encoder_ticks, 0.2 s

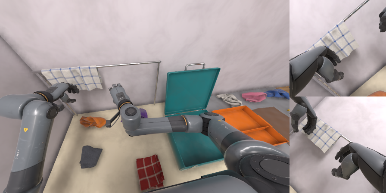R joints 44 34 -71 118 -31 -69 83, 539 82 304, 70 21 -68, 65 22 73, 32, tips 16 23 123, 26 71 125, 6 71 125, -15 72 121. L joints 3 30 5 134 27 -71 12, 560 295 317, 44 -6 -90, -89 13 -44, 31, tips 17 -23 123, 26 -71 125, 6 -70 125, -15 -71 121. Torso joints 725. Base. Head -10 45. Camera 131 -14 682, 70 -12 -71, -17 -98 0
2548,2434,1238,3390,1701,1258,2996,32,16,23,123,26,71,125,6,71,125,-15,72,121,2087,2393,2106,3571,2351,1246,2187,31,17,-23,123,26,-71,125,6,-70,125,-15,-71,121,725,0,0,2048,1935,2561

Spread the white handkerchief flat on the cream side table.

2565,2378,1224,3330,1598,1232,3025,32,16,23,123,26,71,125,6,70,125,-15,72,121,2070,2379,2139,3586,2338,1304,2174,32,17,-23,123,26,-71,125,6,-70,125,-15,-71,121,725,0,0,2048,1935,2561
